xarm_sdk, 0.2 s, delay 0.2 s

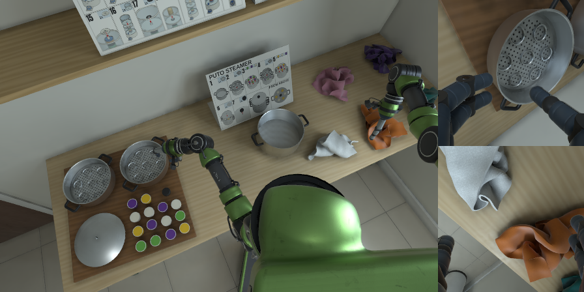R 692 -172 178, 7 0 -100, 100 0 7, 126, tips 0 -75 146, 12 74 147, -12 74 147. L 372 665 151, -2 51 -86, -17 85 50, 41, tips 0 30 145, 12 -29 147, -12 -29 147. Base. Camera 13 306 1131, 41 13 -90, 21 -98 -5
right.set_servo_cartesian([692.4, -172.1, 177.7, 176.1, -0.3, 90.0])
right.set_gripper_position(850)
right.move_thumb(0.0, -74.9, 145.6)
right.move_index(11.5, 73.6, 146.7)
right.move_middle(-11.5, 73.6, 146.7)
left.set_servo_cartesian([371.9, 664.6, 151.2, 149.7, 4.1, -171.2])
left.set_gripper_position(279)
left.move_thumb(0.0, 30.0, 145.2)
left.move_index(11.5, -28.6, 146.5)
left.move_middle(-11.5, -28.6, 146.5)
base.move(0.0, 0.0, 0.0)

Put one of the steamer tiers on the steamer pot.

right.set_servo_cartesian([694.5, -172.1, 180.3, 176.0, -0.3, 90.0])
left.set_servo_cartesian([370.9, 649.0, 127.7, 150.1, -0.2, -176.1])
left.set_gripper_position(282)
left.move_thumb(0.0, 30.2, 145.2)
left.move_index(11.5, -28.5, 146.6)
left.move_middle(-11.5, -28.5, 146.6)
base.move(0.1, -0.1, 0.0)
